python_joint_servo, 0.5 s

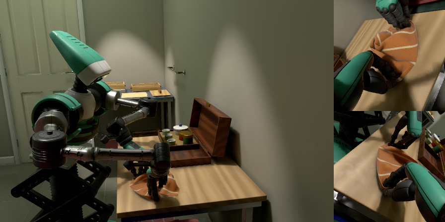R joints 100 72 -91 86 126 -87 -97, 482 -337 16, 0 1 -100, -32 95 0, 0, tips 15 39 126, 24 52 126, 7 51 126, -10 40 66, -22 39 60. L joints 97 -1 -93 108 43 -91 90, 390 -181 15, 0 0 -100, -95 31 0, 3, tips 15 -35 125, 24 -53 126, 6 -54 125, -10 -40 66, -21 -39 60. Torso joints 136. Base. Camera 642 -1217 547, -12 96 -24, 99 11 -3
right.servo_j([1.750, 1.249, -1.589, 1.507, 2.199, -1.518, -1.692])
right.gripper.move(0.000)
right.move_thumb(0.015, 0.039, 0.126)
right.move_index(0.024, 0.052, 0.126)
right.move_middle(0.007, 0.051, 0.126)
right.move_ring(-0.010, 0.040, 0.066)
right.move_little(-0.022, 0.039, 0.060)
left.servo_j([1.685, -0.019, -1.615, 1.879, 0.757, -1.583, 1.574])
left.gripper.move(0.003)
left.move_thumb(0.015, -0.035, 0.125)
left.move_index(0.024, -0.053, 0.126)
left.move_middle(0.006, -0.054, 0.125)
left.move_ring(-0.010, -0.040, 0.066)
left.move_little(-0.021, -0.039, 0.060)
torso.move(0.136)
base.move(0.000, 0.000, 0.000)

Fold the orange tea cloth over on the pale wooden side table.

right.servo_j([1.746, 1.245, -1.592, 1.498, 2.197, -1.517, -1.698])
right.move_thumb(0.017, 0.061, 0.117)
right.move_index(0.021, 0.040, 0.122)
right.move_middle(0.006, 0.043, 0.121)
right.move_ring(-0.010, 0.040, 0.060)
right.move_little(-0.020, 0.039, 0.054)
left.servo_j([1.684, -0.020, -1.621, 1.873, 0.751, -1.580, 1.574])
left.gripper.move(0.000)
left.move_thumb(0.015, -0.044, 0.124)
left.move_index(0.023, -0.046, 0.125)
left.move_middle(0.006, -0.047, 0.125)
